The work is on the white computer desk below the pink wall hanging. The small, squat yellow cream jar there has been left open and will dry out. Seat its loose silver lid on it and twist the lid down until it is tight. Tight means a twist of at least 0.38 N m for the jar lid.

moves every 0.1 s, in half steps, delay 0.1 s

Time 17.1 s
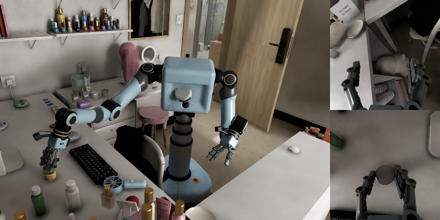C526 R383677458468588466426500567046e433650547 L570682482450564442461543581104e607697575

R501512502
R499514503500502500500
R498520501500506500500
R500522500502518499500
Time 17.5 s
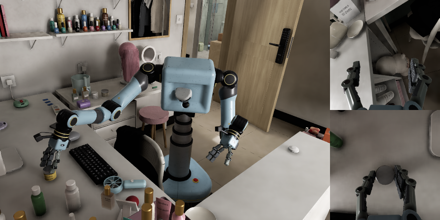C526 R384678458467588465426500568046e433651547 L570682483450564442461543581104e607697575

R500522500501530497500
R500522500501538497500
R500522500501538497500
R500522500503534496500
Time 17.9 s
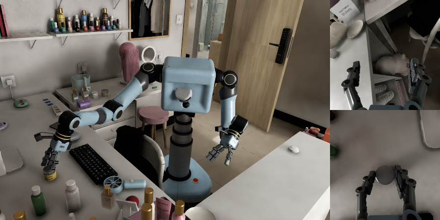C526 R383678457459587473445500583046e437649543 L571682483450564442461543581104e607697575

R500522500503526496500
R500522500501516497500
R500522500501506497500
hold
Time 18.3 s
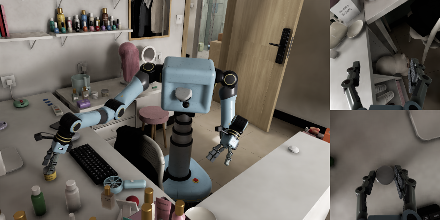C526 R383678457456587479455500589046e439646541 L571682483450564442461543581104e607697575

hold
R508492502 L484498491504508507500
R519460506 L466494484508516519495
R545422508500498496500 L453482476512524530500
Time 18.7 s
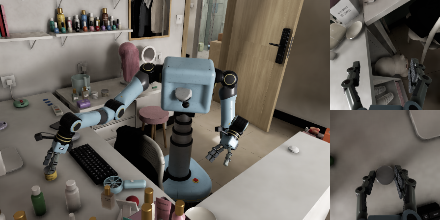C526 R384677458457588479455499589046e439646541 L568682482446563445462540583104e607697574

R574402506498492492500 L450470475515528540494
R601416489495484487500 L454456473516530546500
R614438468494476481500 L458448473518528550500
R623448459492472477500 L465440473518524550500
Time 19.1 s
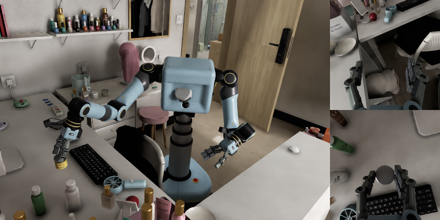C526 R400661457465590474449505586046e441647540 L559675476421549463470522593096e610692564

R626446459491470475500 L466436475518522550495
R626444464491468475500 L470434478519520549500
R628442467492466477500 L470434478519516549500
R628440472490464478500 L472436477519514549500
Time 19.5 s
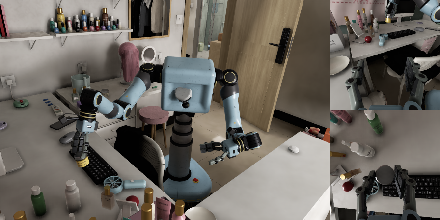C526 R425650450486592464434518573046e448643535 L552663471405523481481500598091e611686554

R628438476490462481500 L470436478518514547496
R628436481490462481500 L472436477520514546500
R629436483490462481500 L469436476521514548500
R629434487487462480500 L469438476523514547500
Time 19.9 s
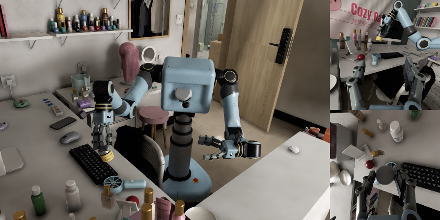C526 R450639445507590457421532553046e456639531 L546650466401492492494482598087e606681546

R629434490487460480500 L468440474523514547497
R629434494487460480500 L468442474525514546500
R628432497488460482500 L465442473527514547500
R629432503486462483500 L465444473528514548500
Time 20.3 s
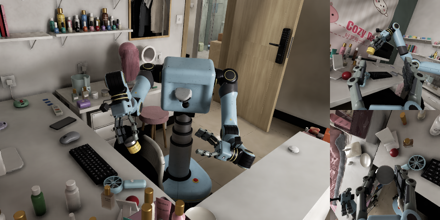C526 R475627443530584455415545527046e464634527 L539638460408461498513466593084e598675540

R626430507485462481500 L466446471530514547495
R626430514485462481500 L464452467532514546500
R620428517485462481500 L464454467533514544500
R604436521487468484500 L469466471530512538500
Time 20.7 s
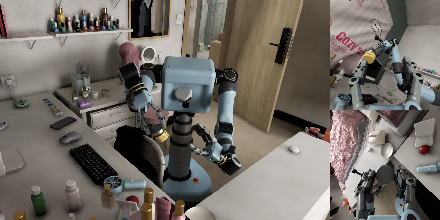C526 R500613445551575458418557501046e473628525 L532628454426433496535455582079e587668535

R581450520491474487500 L476474477523510531500
R548470513495484491500 L485488485514506517500
R519486506
hold
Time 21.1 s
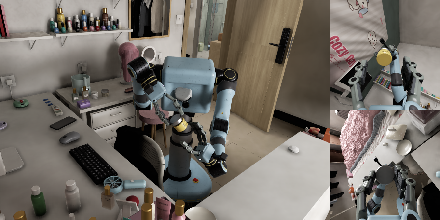C526 R514605448562569463423562485046e479624524 L528624449438422490549452573079e580662533

L499498503
hold
hold
hold
L501498502
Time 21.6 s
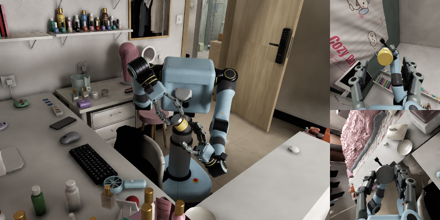C526 R514605448563569463423562485046e479624524 L528624450438422490548452573079e580663533

hold
hold
L501498502
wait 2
L489488501
L477474499500500500490
R499496503 L470464498
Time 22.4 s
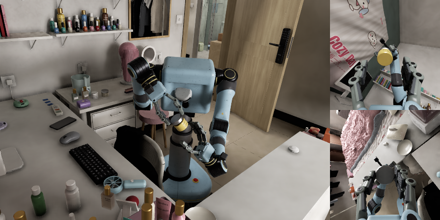C526 R514605448563569463423562485046e479624524 L528623449438422490548452573079e580663533

L471466497500500500486
L478472498
L484478500
L491486500
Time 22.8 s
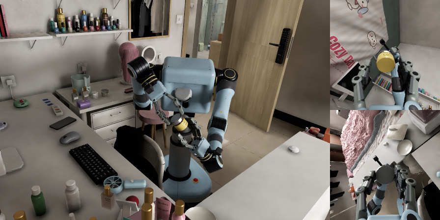C526 R514605448563569463423562485046e479623524 L522617449438422490549452573064e576659532

L496494500
hold
hold
L501498502500500500460
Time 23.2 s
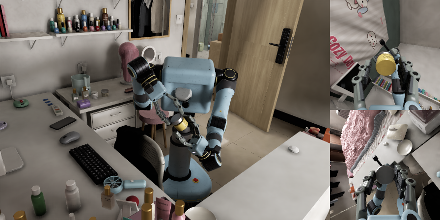C526 R514605448563569463423562485046e479623524 L520615449438422490548452573064e576658531

L501498502500500500460
L501498502500500500460
L501500502500500500460
L500500500500500500460
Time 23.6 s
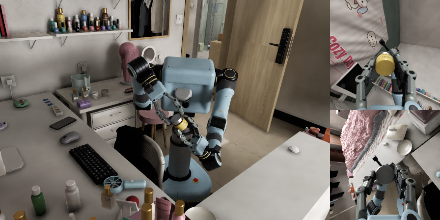C526 R514605448562569463423562485046e479624524 L521615449438422490549452573047e576658531

L500500500500500500490
L500500500500500500490
L501500502500500500490
hold
hold
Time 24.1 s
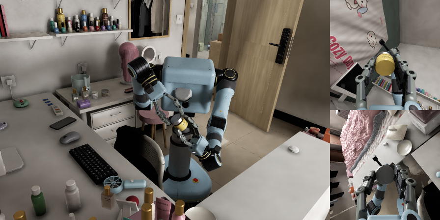C526 R514605448562569463423562485046e479624524 L521615449439422490549452573046e576658531

hold
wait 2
L500498500475466495500
L500498500448432492500
L500498500433414489500
